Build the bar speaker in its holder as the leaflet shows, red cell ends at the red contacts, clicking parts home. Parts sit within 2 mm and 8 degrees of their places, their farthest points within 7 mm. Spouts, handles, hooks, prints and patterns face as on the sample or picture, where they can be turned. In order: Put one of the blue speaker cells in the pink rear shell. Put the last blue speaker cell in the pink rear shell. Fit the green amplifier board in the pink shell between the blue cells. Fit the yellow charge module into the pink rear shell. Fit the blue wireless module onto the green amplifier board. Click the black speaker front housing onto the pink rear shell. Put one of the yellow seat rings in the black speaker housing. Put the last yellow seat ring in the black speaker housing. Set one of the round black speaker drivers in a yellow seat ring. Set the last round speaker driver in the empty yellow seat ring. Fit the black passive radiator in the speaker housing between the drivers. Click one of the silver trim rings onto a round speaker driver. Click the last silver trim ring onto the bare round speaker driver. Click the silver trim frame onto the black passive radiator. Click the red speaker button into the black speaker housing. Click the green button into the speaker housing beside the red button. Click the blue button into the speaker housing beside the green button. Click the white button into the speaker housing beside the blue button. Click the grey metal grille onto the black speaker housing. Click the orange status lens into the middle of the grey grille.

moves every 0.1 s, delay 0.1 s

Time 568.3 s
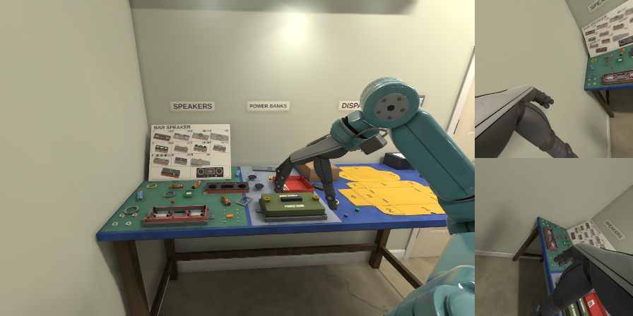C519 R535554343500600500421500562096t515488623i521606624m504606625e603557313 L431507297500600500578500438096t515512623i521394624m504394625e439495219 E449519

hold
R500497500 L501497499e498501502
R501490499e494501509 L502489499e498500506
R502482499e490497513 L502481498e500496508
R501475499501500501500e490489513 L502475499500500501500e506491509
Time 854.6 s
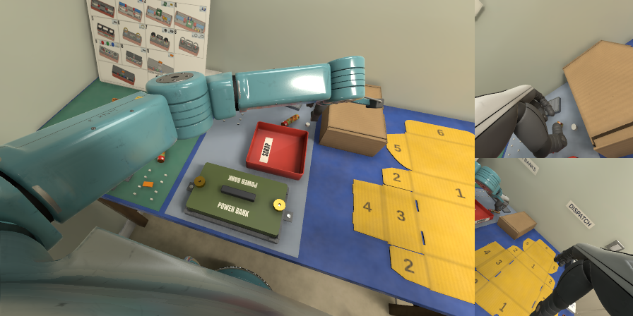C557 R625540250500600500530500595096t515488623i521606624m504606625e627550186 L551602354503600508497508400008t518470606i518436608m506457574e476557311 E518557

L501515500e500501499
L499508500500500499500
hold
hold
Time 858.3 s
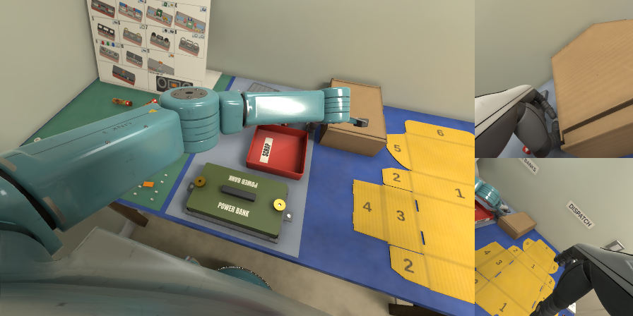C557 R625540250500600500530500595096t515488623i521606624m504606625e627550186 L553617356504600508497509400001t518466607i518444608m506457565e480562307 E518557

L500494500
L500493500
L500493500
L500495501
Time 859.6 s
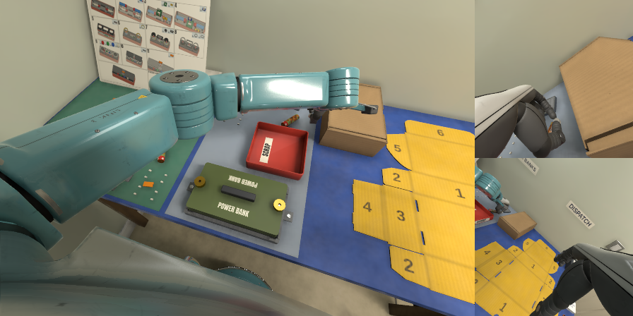C557 R625540250500600500530500595096t515488623i521606624m504606625e627550186 L551605355504600509496509400001t518466607i518444608m506456563e476555312 E518557

L451487485499511500500e438499521
L445496483499512501500e433502515
L443499482499512501500e433502508
L444501482499511500500e434501502
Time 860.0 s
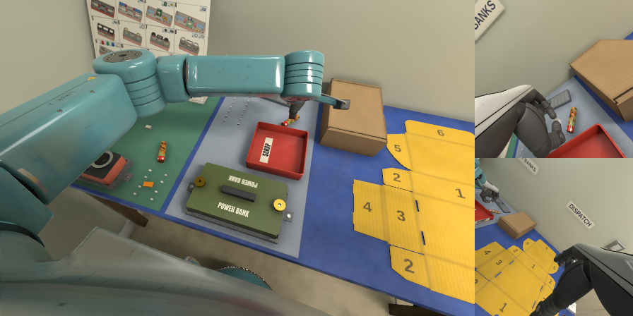C557 R625540250500600500530500595096t515488623i521606624m504606625e627550186 L533597349506599508483509402001t518466607i518444608m506456563e452553320 E518557

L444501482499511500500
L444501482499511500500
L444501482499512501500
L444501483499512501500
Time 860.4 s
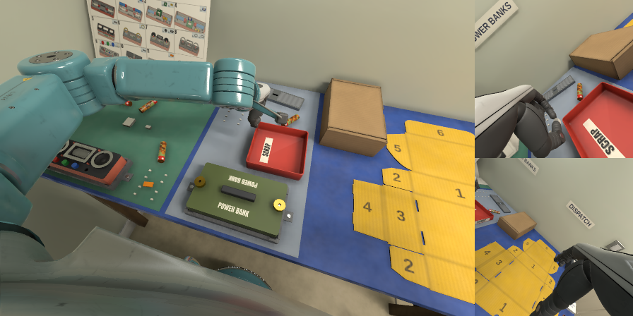C557 R625540250500600500530500595096t515488623i521606624m504606625e627550186 L510597341507599507467509406001t518466607i518444608m506456563e424554318 E518557

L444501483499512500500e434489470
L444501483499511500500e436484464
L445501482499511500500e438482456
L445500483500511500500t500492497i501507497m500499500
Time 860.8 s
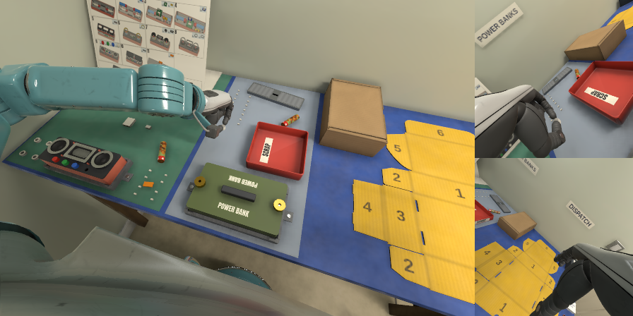C557 R625540250500600500530500595096t515488623i521606624m504606625e627550186 L486597334508600505452509413000t518465606i519445608m506456563e397549306 E518557

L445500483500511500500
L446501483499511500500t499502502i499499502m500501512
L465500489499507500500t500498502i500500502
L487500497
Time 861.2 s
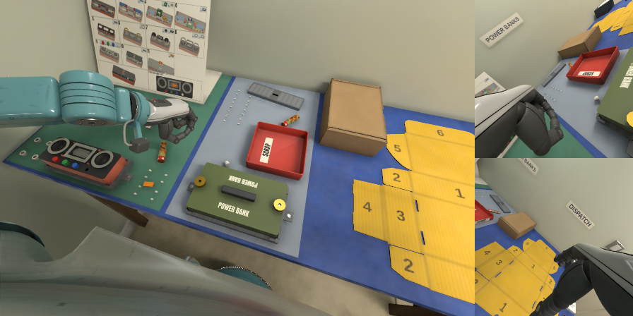C557 R625540250500600500530500595096t515488623i521606624m504606625e627550186 L464597326509599504438509422000t518461605i519449606m506456565e375541282 E518557

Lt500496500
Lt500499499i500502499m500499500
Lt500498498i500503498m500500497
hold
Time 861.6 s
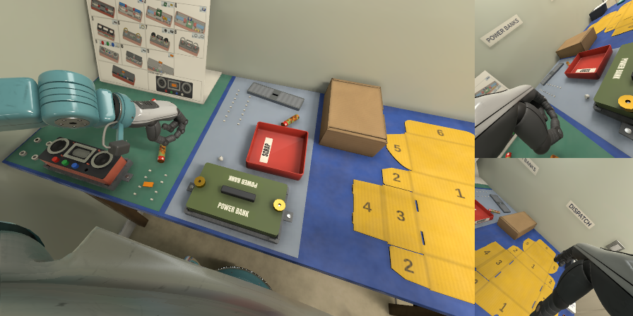C557 R625540250500600500530500595096t515488623i521606624m504606625e627550186 L460597325509600503436509423000t518460607i519448608m506456574e373539278 E518557

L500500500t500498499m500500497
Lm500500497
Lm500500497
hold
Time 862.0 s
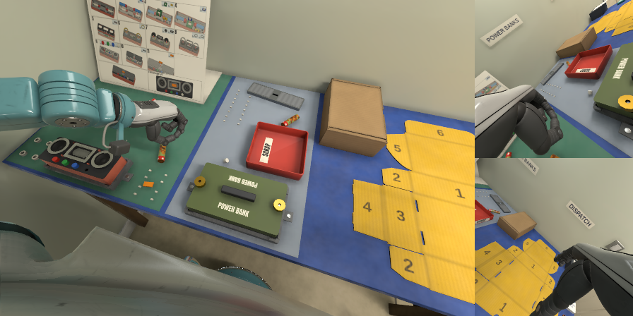C557 R625540250500600500530500595096t515488623i521606624m504606625e627550186 L460597325509600503436509423000t518460606i519448608m506456571e373539278 E518557

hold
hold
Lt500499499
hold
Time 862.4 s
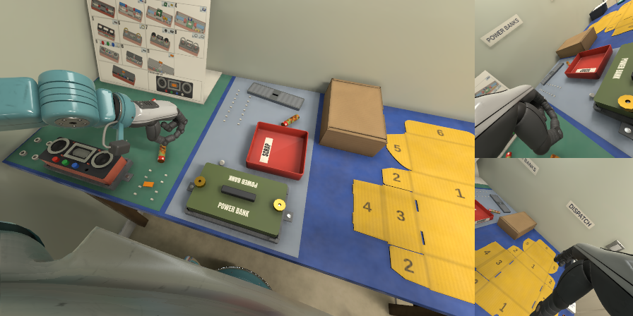C557 R625540250500600500530500595096t515488623i521606624m504606625e627550186 L460597325509600503436509423000t518460606i519448608m507456569e373539278 E518557

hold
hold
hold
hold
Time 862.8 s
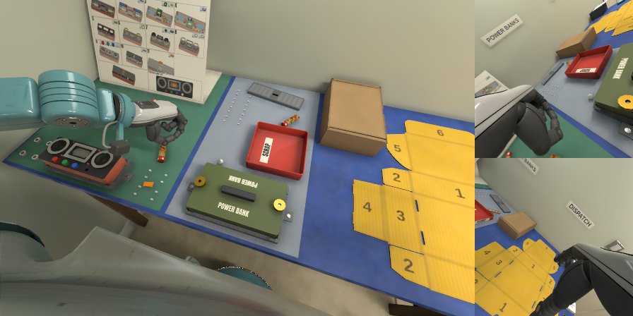C557 R625540250500600500530500595096t515488623i521606624m504606625e627550186 L460597325509600503436509423000t517460606i519449607m507456569e373539278 E518557

hold
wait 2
Lt500499501i500500502
Lt501507509i498489512
Lt500526518i495468519m500500502
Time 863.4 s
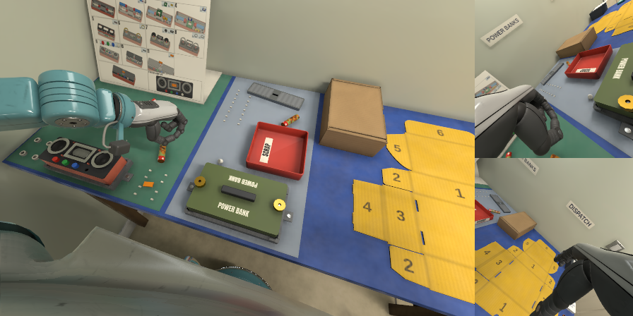C557 R625540250500600500530500595096t515488623i521606624m504606625e627550186 L460597325509600503436509423000t517460606i519449608m507456569e373539278 E518557

Lt499544516i495453513m500500505
Lt498540508i498459503m500500505
Lt499526501
Lt499512498i502490498
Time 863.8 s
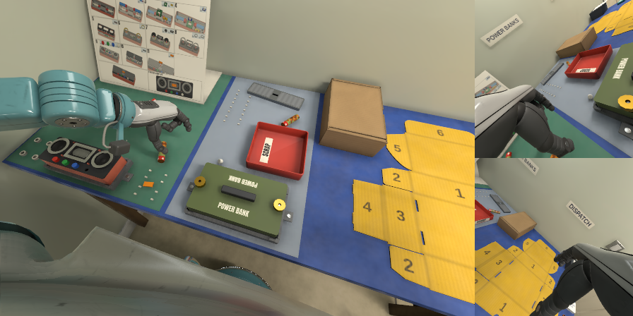C557 R625540250500600500530500595096t515488623i521606624m504606625e627550186 L460597325509600503436509423053t517499625i514404626m507457573e373539278 E518557

Lt499507498i501497499
Lt499504499
L501500500500499500500t499493501i500509502
L504500502500496500500t500486502i500514502
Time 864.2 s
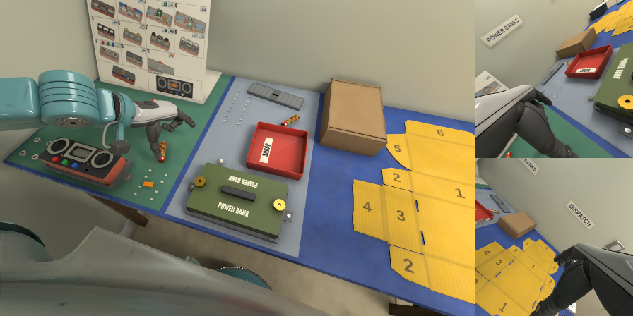C557 R625540250500600500530500595096t515488623i521606624m504606625e627550186 L460597325509600503436509423071t516512623i515395624m506456574e373539278 E518557

L507500504499492500500t500484501i500517501
L510500506499487501500t500488500i500513500
L513500507499484501500t500490500i500511500
L515500507499482501500t500488500i500513500
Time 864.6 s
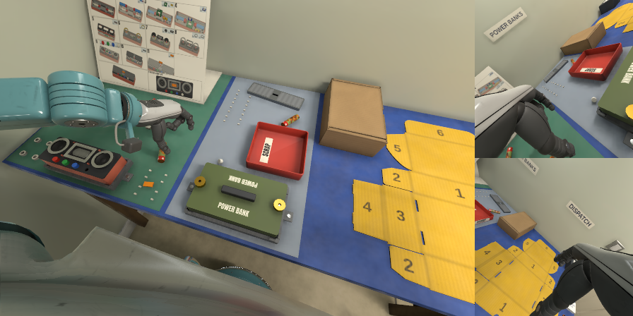C557 R625540250500600500530500595096t515488623i521606624m504606625e627550186 L463597327508600503445507417046t515496625i515413625m506456574e376541283 E518557

L515500507499482501500t500487500i500512500
L515500507499482501500t500490500i500512500
L515500506499481501500t500491500i500512500
L515499505500481501500t500491500i500505500
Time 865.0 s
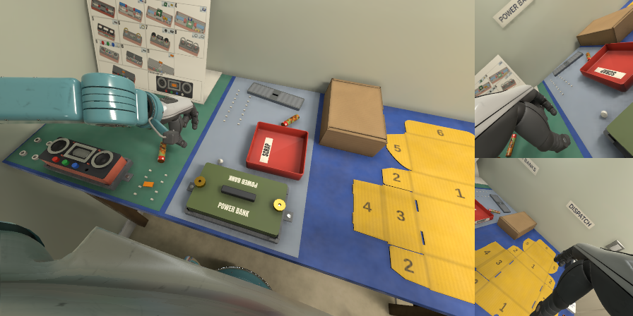C557 R625540250500600500530500595096t515488623i521606624m504606625e627550186 L469598330506600503469505405025t515482625i515427625m507456574e385547296 E518557

L514500504499481501500t500490500i500505500
L514500503499481501500t500498499i500505499e533507525
L514500501499482501500t500500499i500501500
L513500499499482501500t500499500i500501500
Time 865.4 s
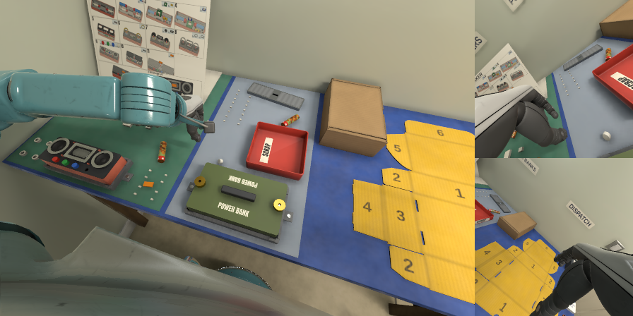C557 R625540250500600500530500595096t515488623i521606624m504606625e627550186 L475597332505600503496504400012t515473625i516435625m507456574e398551307 E518557

L513500497499481501500t500493499i500504499m500500499
L513500495499481501500t501488497i501510497m500500497e536503516
L512500492499482501500t500499500i499500500m500500501e535494516
L511501490499482501500t500500501i500500501m500500501e534481516
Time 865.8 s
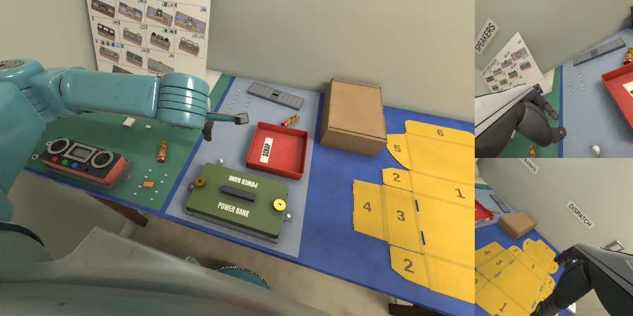C557 R625540250500600500530500595096t515488623i521606624m504606625e627550186 L481597331503600503523502403005t516468623i516440624m507456573e413554314 E518557

L510502488498482501500t499506502i499494502m500500502e534472515
L508502489499481501500t500502501e532471512
L507504490499482501500e529479508
L506507491499485501500e524489505
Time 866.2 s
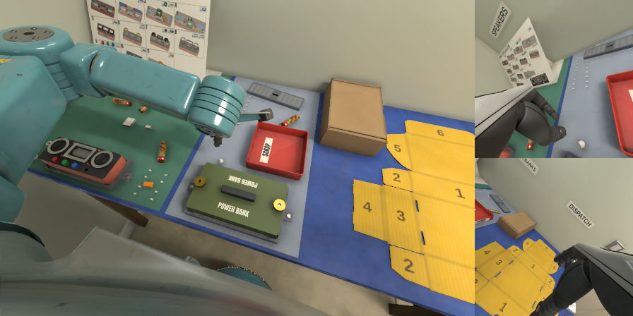C557 R625540250500600500530500595096t515488623i521606624m504606625e627550186 L485598326501600502548501412008t515470624i515437625m507457574e427544321 E518557

L506511491499489500500e519495503
L505518492e516499501
L503521493e511499501
L501519496e507500500
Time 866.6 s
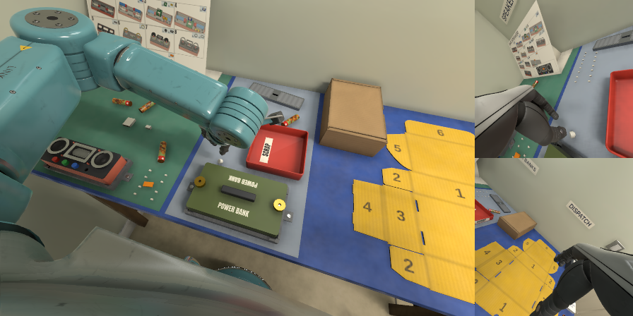C557 R625540250500600500530500595096t515488623i521606624m504606625e627550186 L487603322500600501562501421009t515470625i515436626m507456574e436541322 E518557

L500513498e504499500
hold
L500502500
hold
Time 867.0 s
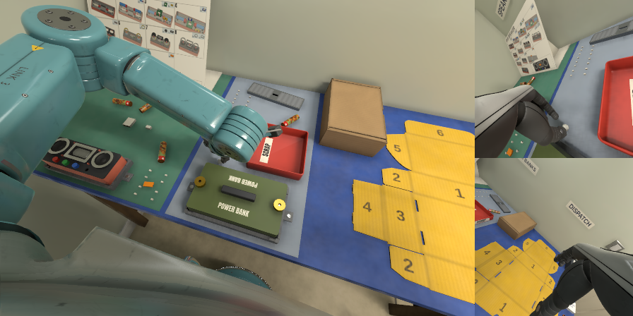C557 R625540250500600500530500595096t515488623i521606624m504606625e627550186 L487609321500600501561501421009t515470625i515436626m507456574e438541322 E518557

hold
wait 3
L500504499
L500508498e505499500
L500511498e507498500
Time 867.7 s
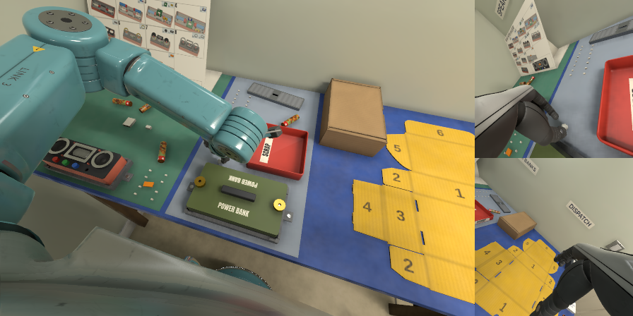C557 R625540250500600500530500595096t515488623i521606624m504606625e627550186 L487610321500600501561500421009t515470625i515436626m507456574e438542322 E518557

L501511499500501500500e506497500
L501509500e504500500
L500507500
hold
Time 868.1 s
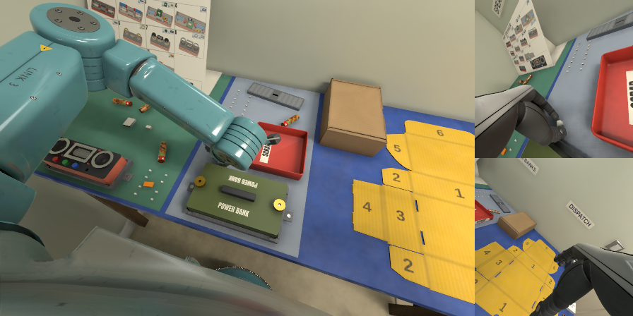C557 R625540250500600500530500595096t515488623i521606624m504606625e627550186 L488614321500600501561501421009t515470625i515436626m507456574e440541322 E518557

hold
Lt500496500i500503500
Lt500494500i501505500
Li501506500
Lt500494500i501506500
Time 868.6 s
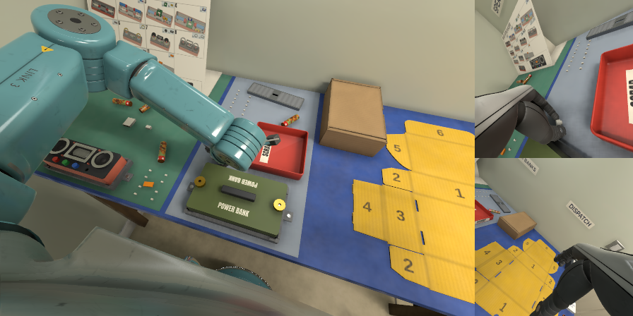C557 R625540250500600500530500595096t515488623i521606624m504606625e627550186 L487614321500600501561501421005t515468625i516439626m507456574e440541322 E518557

Lt500494500i501506500
Lt500497499i500502499
Lt500493498i500505498m500500499
Lt501491497i501507497m500500497
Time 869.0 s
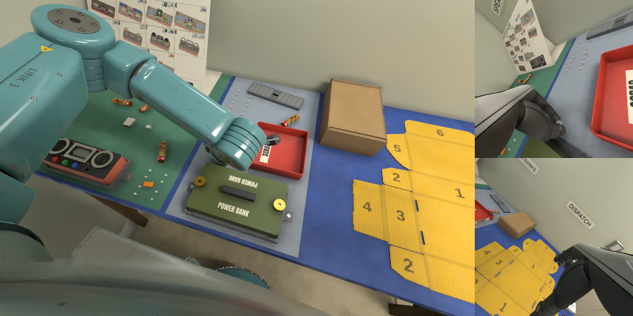C557 R625540250500600500530500595096t515488623i521606624m504606625e627550186 L488614321500600501561500421002t515466625i516442626m507456574e440541322 E518557

Li501508498
Lm500500497
Lm500500497
Lm500500497
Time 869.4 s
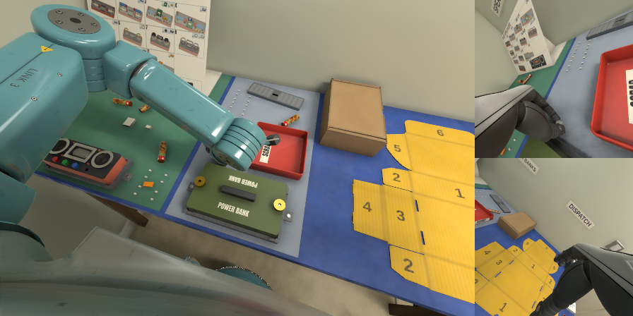C557 R625540250500600500530500595096t515488623i521606624m504606625e627550186 L487614321500600501561500421001t515465625i516443626m507456571e440541322 E518557

hold
Lm500500497
hold
L500499500
L500497501m500499498
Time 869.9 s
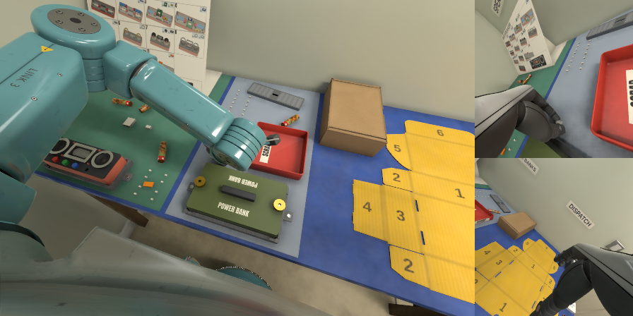C557 R625540250500600500530500595096t515488623i521606624m504606625e627550186 L487614321500600501561501421001t515465625i516443626m507456567e440541322 E518557

L500494502
L499492503
L499491505
L499493505
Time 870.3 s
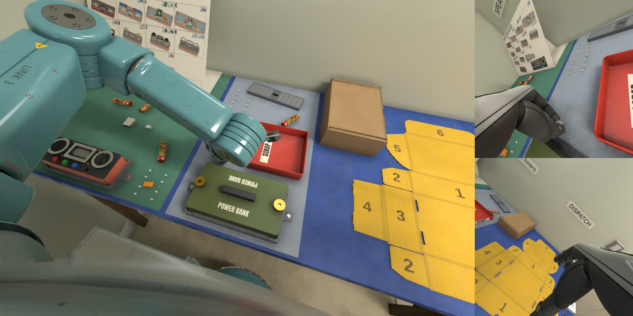C557 R625540250500600500530500595096t515488623i521606624m504606625e627550186 L487612322500600501561501421001t515465625i516442626m507455565e439540322 E518557

hold
hold
hold
L497495505499501502500
L494490510498502505500
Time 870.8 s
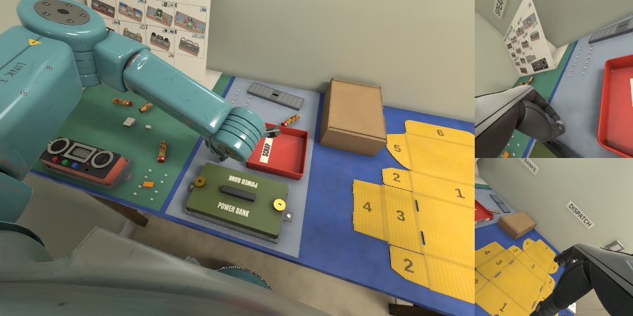C557 R625540250500600500530500595096t515488623i521606624m504606625e627550186 L487611322500600501561501421001t515465625i516442626m507455565e438539322 E518557

L491491515496504509500e499481500
L488495519494505513500e503477500
L486497523493507515500e505482499
L485499525493507516500
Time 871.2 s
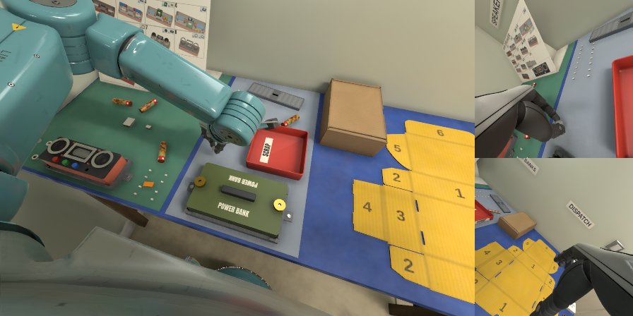C557 R625540250500600500530500595096t515488623i521606624m504606625e627550186 L483607328488599495556503418001t515465625i516442626m507455565e438532322 E518557

L484500526493507516500
L483501526492508516500
L483501526492508516500
L484502525493508516500
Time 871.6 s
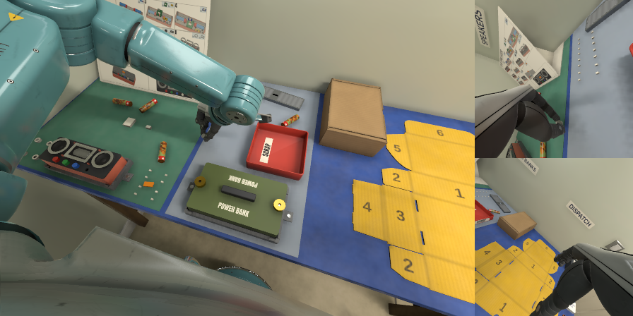C557 R625540250500600500530500595096t515488623i521606624m504606625e627550186 L475607339464592487546505412001t515465625i516442626m507455565e439530322 E518557

L484502525493508516500
L483502525493508517500
L484502525493507516500
L485503523493507515500
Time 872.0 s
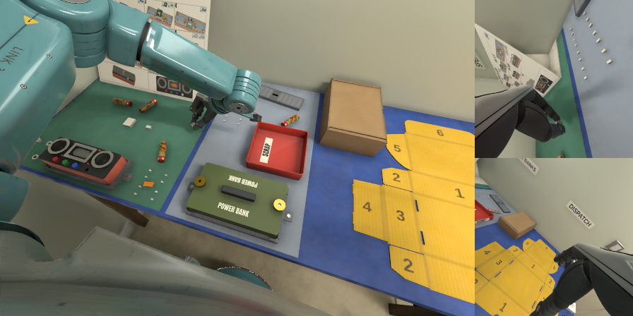C557 R625540250500600500530500595096t515488623i521606624m504606625e627550186 L467607349442579482535505406001t515465625i516442626m507455565e443531322 E518557

L487505519494507514500
L489507516495506513500
L491509513496505509500
L492511511498503505500
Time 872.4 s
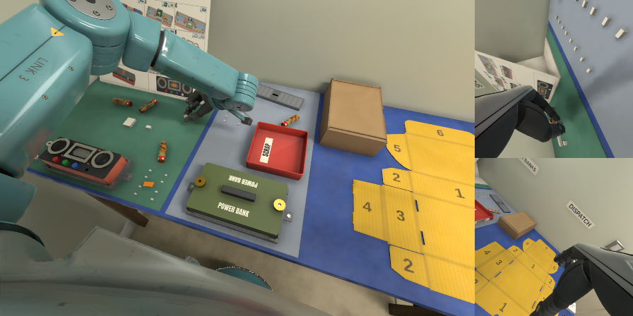C557 R625540250500600500530500595096t515488623i521606624m504606625e627550186 L461609357425564481526502403001t515465625i516442626m507455565e448534322 E518557

L495513507499502502500
L498512503500501501500
L500508500
L500503500
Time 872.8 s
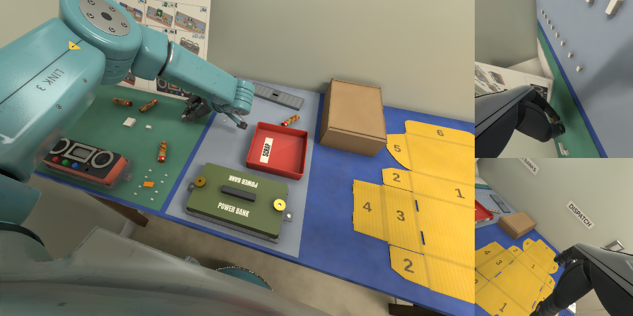C557 R625540250500600500530500595096t515488623i521606624m504606625e627550186 L458613361422559482522500403001t515465625i516442626m507455565e449538322 E518557

hold
hold
L500501500t499492497
L500502500
L500503500
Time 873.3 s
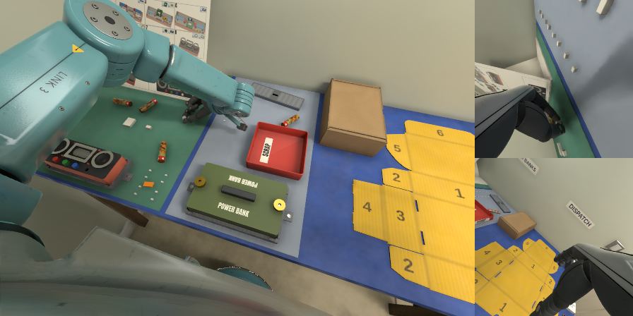C557 R625540250500600500530500595096t515488623i521606624m504606625e627550186 L458614361422559482522501403001t515465625i516442626m507455565e450539322 E518557

L500503500
Lt502493498
L500501500
hold
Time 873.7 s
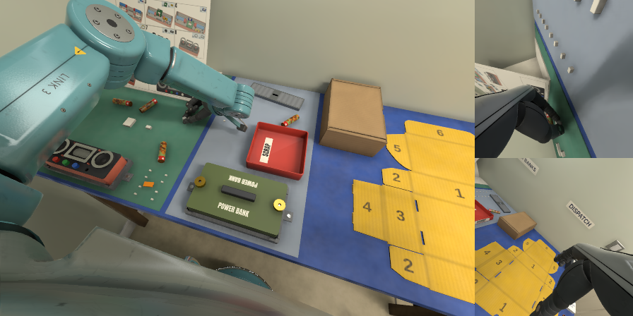C557 R625540250500600500530500595096t515488623i521606624m504606625e627550186 L458615361422559482522501403001t514465624i516442626m507455565e450540322 E518557

hold
hold
Lt501496499i501504499
Lt499500500i500501500
Lt500501500i500499500
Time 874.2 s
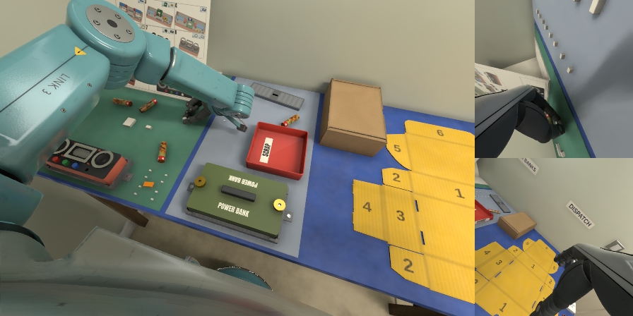C557 R625540250500600500530500595096t515488623i521606624m504606625e627550186 L458615361422559482522501403002t515465624i516442626m507455565e450540322 E518557

Lt500502500i500498500
Lt500502500i499498500
Lt500503500i499497500
Lt500506500i499492499m500501503
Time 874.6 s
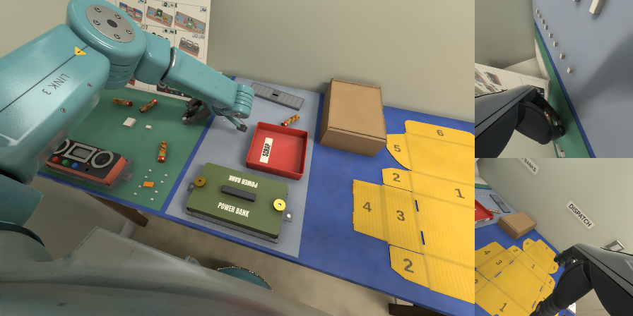C557 R625540250500600500530500595096t515488623i521606624m504606625e627550186 L458615361422559482522501403005t514468625i515440626m507455565e450540322 E518557

Lt501504500m500502504
Li500495500m500500503
Lm500500502
Lm499500502
hold
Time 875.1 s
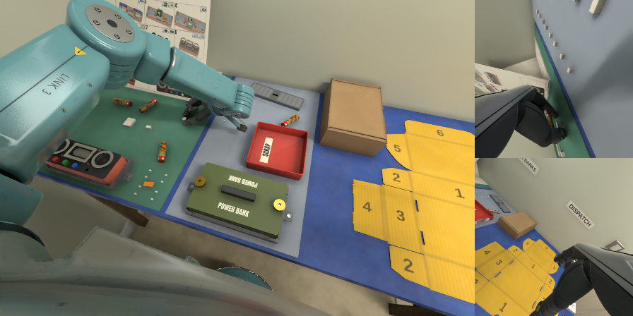C557 R625540250500600500530500595096t515488623i521606624m504606625e627550186 L458615361422559482522501403013t515472625i515433626m507456569e450540322 E518557

Lm500500502
Lm500500502
L500499500m500500502
L500498500m500500502
L500495500m500500502
L500492500m500500502
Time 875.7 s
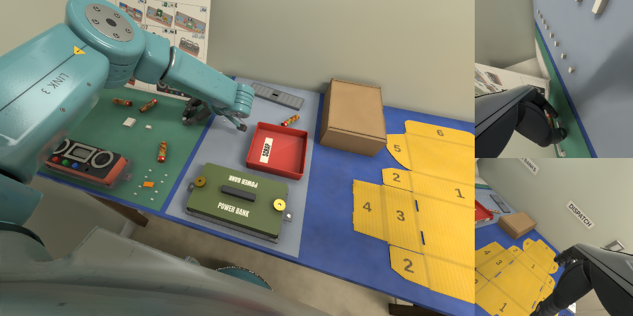C557 R625540250500600500530500595096t515488623i521606624m504606625e627550186 L458615361422560482522501403012t515472625i515433626m506457572e450539322 E518557

L500488500501500497500
L499484500502500492500
L498483500502500487500
L498483500503500484500
